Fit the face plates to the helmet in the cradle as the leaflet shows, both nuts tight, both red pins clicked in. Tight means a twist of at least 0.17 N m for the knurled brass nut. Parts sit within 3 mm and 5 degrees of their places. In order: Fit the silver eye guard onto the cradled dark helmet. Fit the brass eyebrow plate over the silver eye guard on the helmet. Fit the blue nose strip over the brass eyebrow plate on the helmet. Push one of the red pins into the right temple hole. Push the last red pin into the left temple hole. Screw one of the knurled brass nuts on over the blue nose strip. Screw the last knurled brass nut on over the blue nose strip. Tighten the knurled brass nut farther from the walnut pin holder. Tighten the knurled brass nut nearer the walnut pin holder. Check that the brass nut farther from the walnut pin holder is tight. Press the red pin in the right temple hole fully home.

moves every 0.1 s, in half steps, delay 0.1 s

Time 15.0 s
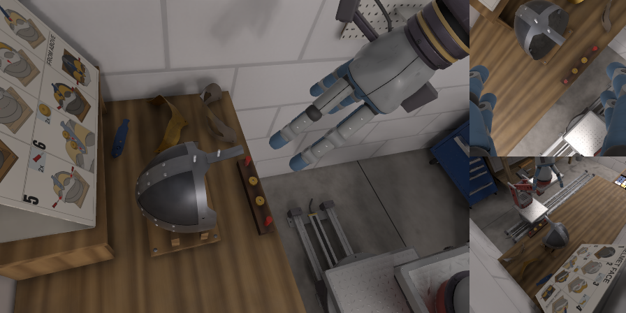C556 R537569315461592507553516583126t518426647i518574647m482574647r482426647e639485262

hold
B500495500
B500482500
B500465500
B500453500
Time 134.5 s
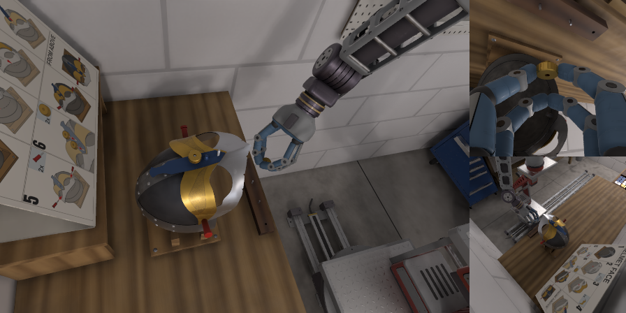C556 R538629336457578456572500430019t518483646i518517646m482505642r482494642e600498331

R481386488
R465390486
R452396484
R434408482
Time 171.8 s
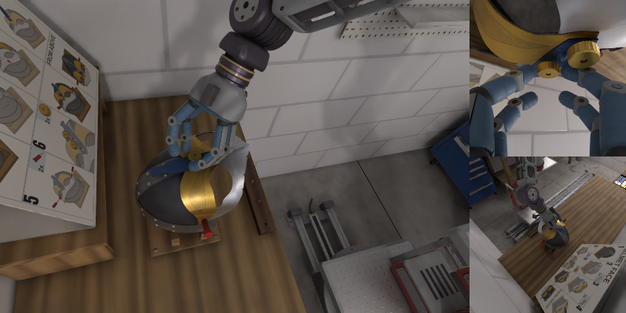C556 R496607320464579450581499441027t518479646i518522646m482521647r482479646e586500314

hold
R498500500
hold
hold
hold
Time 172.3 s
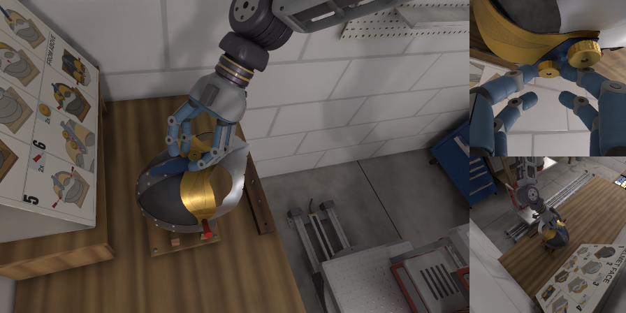C556 R496607320464579450580499441026t518479646i518521647m482521647r482479646e585500314

R500502500t500503500m500497500r500503500
Rt500504500m500495500r500504500
R500502500500498500500t500504500m500495500r500504500
Rt500504500m500495500r500504500
Rt501500500m500495500r500504500
Rm500495500r500504500
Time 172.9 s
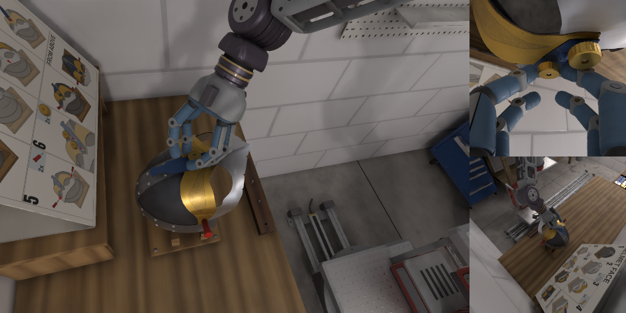C556 R496607320465579450581499441022t518483647i518521647m482515647r482484646e585501314

Rt500499500m500495500r500504500
Rm500495500r500504500
Rm500495500r500504500
Rm500495500r500505500
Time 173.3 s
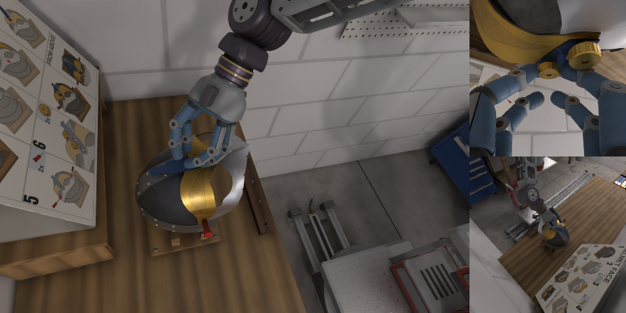C556 R496607320465579450581499441024t518482647i518521647m482509647r482489646e585501314

Rm500496500r500505500
Rm500497500r500505500
Rt500507498i500490497m500490495r500509496
Rt500522490i500470486m500471481r500528482
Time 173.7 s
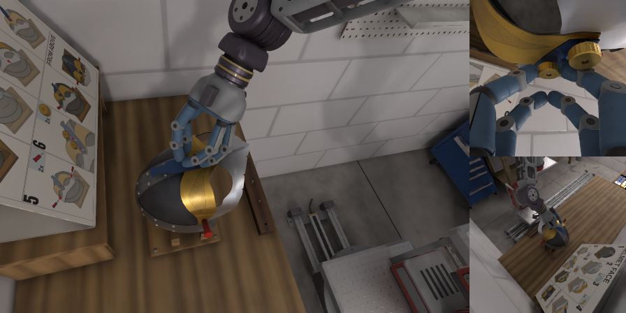C556 R496607320465579450581499441020t518484646i518520646m482505647r482494646e585501314

Rt500533481i500455471m500457464r500542465
R500500500500502500500t500535478i500452466m500455459r500544461
R500500500500514500500i500452466m500455459r500544461
R500498500500526500500
R500498502500536500500r500544462
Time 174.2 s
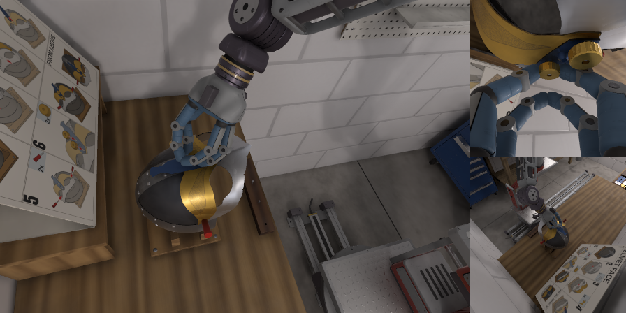C556 R496607320461579452577499436017t518486645i518519645m482504645r482495645e586499313

R500498502500542500500i500452467m500455460
R500498502500548500500
R500498502500548500500
R500498502500548500500
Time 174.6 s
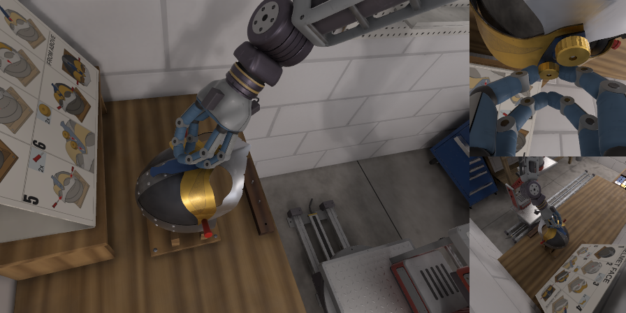C556 R496607321449579466555499416017t517485646i518518645m482504645r482495645e590493309

R500498502500548500500
R500498502502544500500i500453469
R500498502502536498500
R500498502500522498500
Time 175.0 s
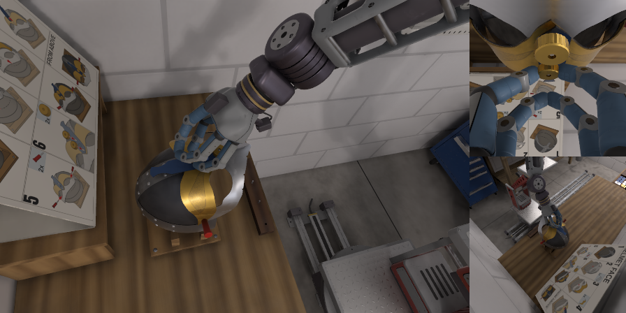C556 R496607322441579483527500404017t516484646i518517644m482504645r482495645e592488304

Rt503536477i499454470
hold
Rt501534479i499454470
R494498499500502502500
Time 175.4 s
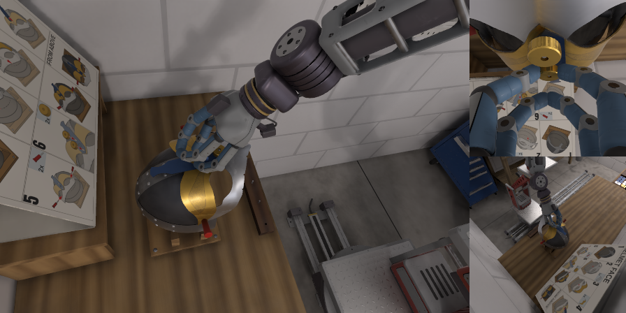C556 R496607322441580487521499402015t519486645i518517644m482504645r482495645e592488303

R494498499500510502500
R494498499500520502500
R494498499500526500500
R494498501500526500500
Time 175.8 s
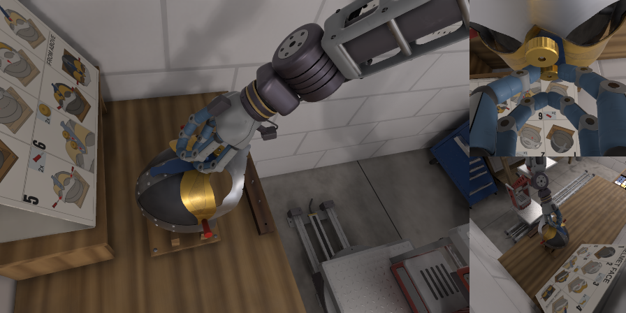C556 R496607322440579493512500401015t519486645i518517644m482504645r482495645e593487301

R488496501500518502500t499531480i500454469
R488498499
hold
hold
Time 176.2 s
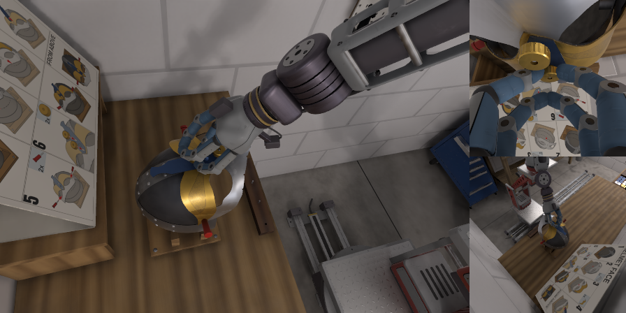C556 R497607323440580499501500400011t520489644i518517644m482504645r482495645e593486300

R492498501t499523487i500463479m500463473r500536474
R496500502t500508496i500486495m500486493r500514493
R498500502t500499500i500500501m500499500r500501500
Ri500501500m500500499r500499500
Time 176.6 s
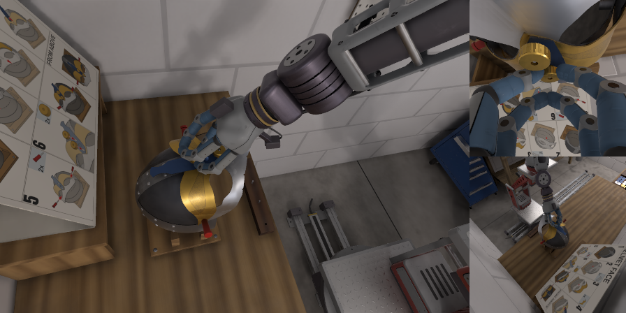C556 R497607323439580499501500400013t520489644i518517645m482505646r482494646e593486300

Rt500499500m500500499
R496500500500496500500i500499499m500500499r500500499
R494500497500478500500t500497500i500501500m500502500r500498500
R492500497500458502500t500492501i500505500m500507500r500493500
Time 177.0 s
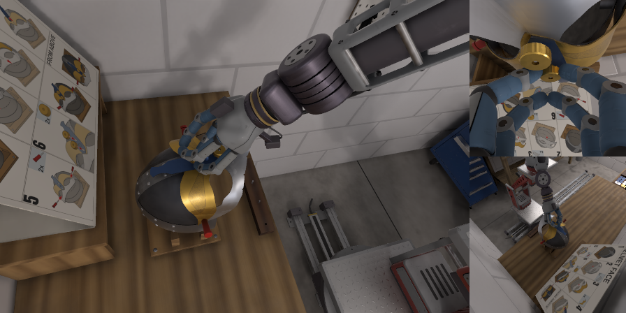C556 R497607323439580498503500400017t520487644i518520645m482507646r482492646e593486301

R494500497500440502500t499490502i500507501m500510501r500489501
R494500497500428500500t499491502i500507501m500512501r500489501
R496502498500420500500t499497501i500503501
R498502498500422500500t499502500i500500501m500505500
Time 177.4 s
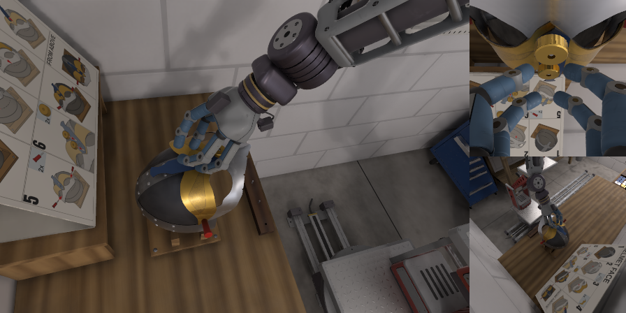C556 R496607321446579472545500411035t519476646i518527646m482517647r482481647e590492309

R500500498500432500500i500498500
R498500498500446500500i500497500
R498500500498468500500t500501500i500497500
Ri500497500
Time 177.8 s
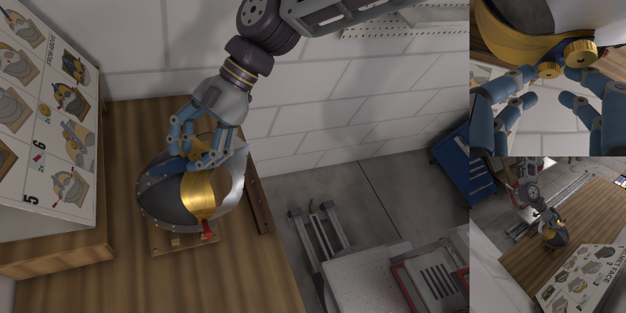C556 R496607320463579451580499439031t518479646i518525646m482521647r482479647e585501314

Ri500497500
Ri500497500
hold
hold
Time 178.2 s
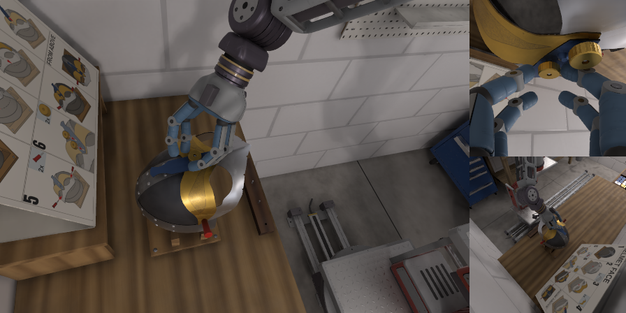C556 R496607320464579450581499441027t518479646i518522647m482521647r482479647e585501315

Rt500503500i500497500m500496500r500504500
R498500498t500504500i500495500m500495500r500506500
Rt500504500i500500499m500495500
R500500500502500500500t500504500i500501500m500495500r500506500
R500500500t500499500m500495500r500506500
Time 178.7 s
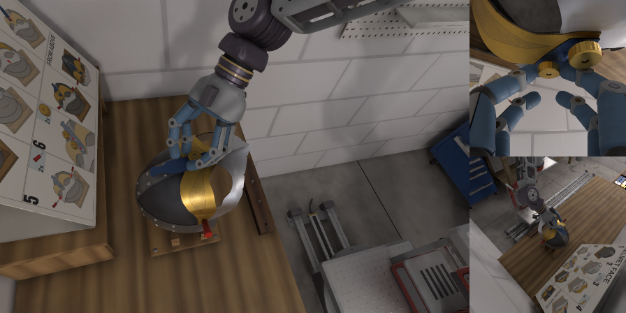C556 R496607320464579450581499441023t518483646i518521647m482516647r482485647e585501314

Rt500499500m500495500r500506500
Rm500494500r500506500
Rm500494500r500506500
Rm500494500r500505500
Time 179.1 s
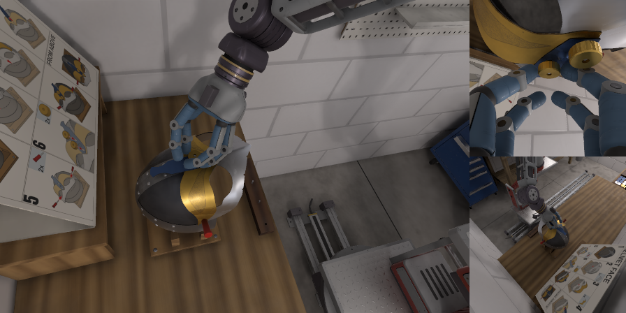C556 R496607320464579450581500441024t518482647i518522647m482510647r482491647e585501314

Rt500507498i500489497m500490496r500510496
Rt500522490i500468485m500472482r500529481
Rt500504499i500493498m500492497r500508497
Rt500517492i500474489m500474485r500527484
Rt500530483i500458474m500459468r500542467
Rt500535477i500452466m500453458r500547457
R500500500500502500500i500452466
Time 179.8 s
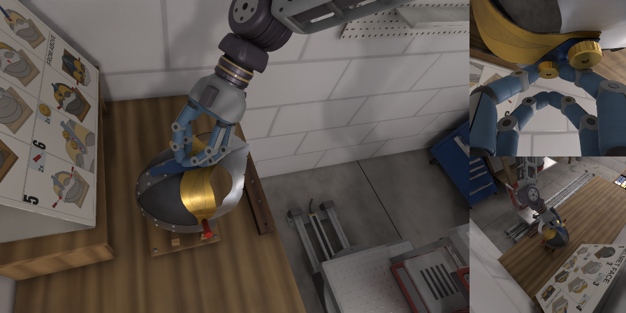C556 R496607320464579450581499441017t518485646i518518646m482505646r482496646e585501314

R500500500500508500500
R500498502500514500500
R500498502500522500500
R500498502500526500500
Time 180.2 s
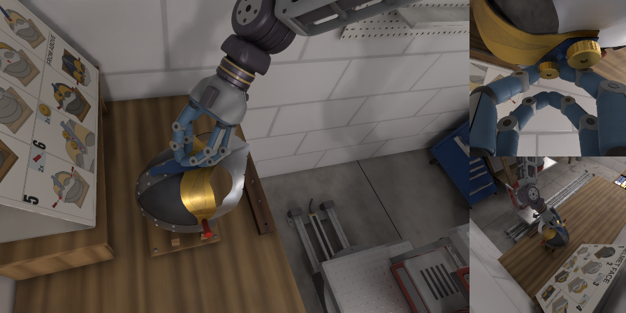C556 R496607320460579453575499434017t517485645i518519645m482505646r482496646e586499313

R500498502500524500500
R500498500500520500500
R498498498500512500500
hold
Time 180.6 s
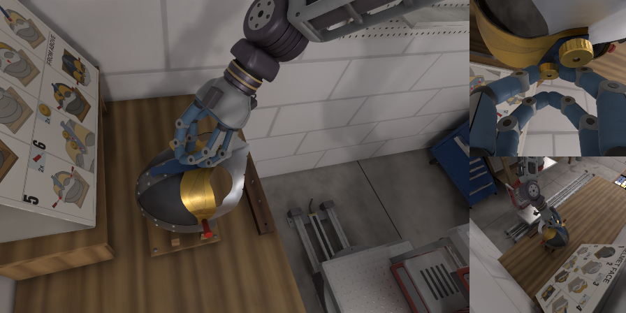C556 R496607321455579459566499425017t517485645i518518645m482505646r482496646e588496312

R496498498500502500500
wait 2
R498498500500512500500
R498498500500522500500
R496498498500528502500
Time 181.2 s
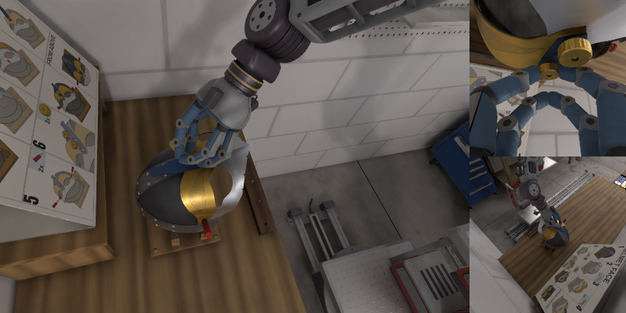C556 R496607321453580462562499422017t517486645i518518645m482505646r482496646e589494311

R496498498500526502500
R498498500500518500500
hold
Rt502534479i499453468
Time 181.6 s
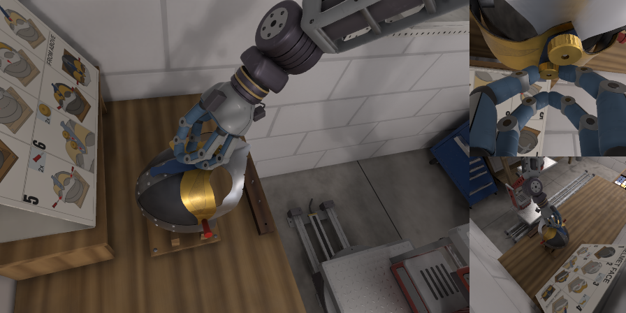C556 R496607321448579469550499413017t517485645i518518645m482505646r482496646e590492309

hold
R498498500500502500500
R498498500500512500500t501534478i499453468
R500500500500522500500i499453468
R500500500500528500500i499453468
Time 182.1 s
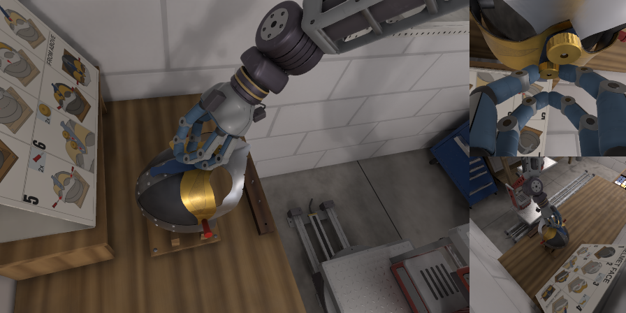C556 R496607321446579471546499411017t518485645i518518645m482505646r482496646e591491308

R500500502500528500500i499453468
Ri499453469
R500498500500508500500i499454469
Ri498454469
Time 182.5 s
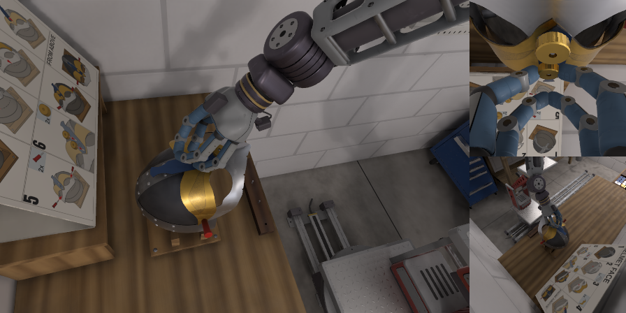C556 R495607321443579479534499406017t517485646i518518645m482505646r482496646e592490306

Ri498454469
Rt501528485i499463480m500462472r500538471
Rt501510496i499486496m500485493r500515493
R500500502t500499500i500499500m500499500r500501500
Ri500500501m500500499r500500499
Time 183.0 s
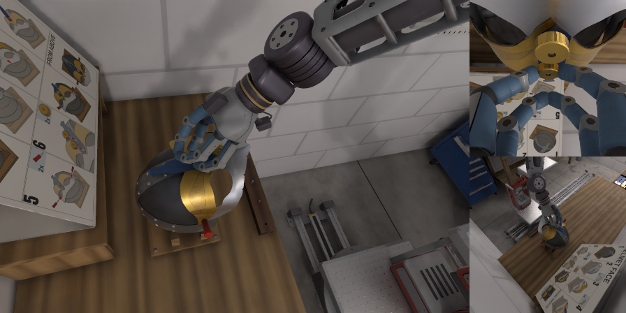C556 R495607321443579479533499406019t517484646i518518645m482506647r482495647e592490306

Rt500500499i500500499m500500499r500500499
Rt500500499i500499499m500500499r500500499
Rt500498500i500501500m500502500r500498500
Rt501493500i500506500m500507500r500493500
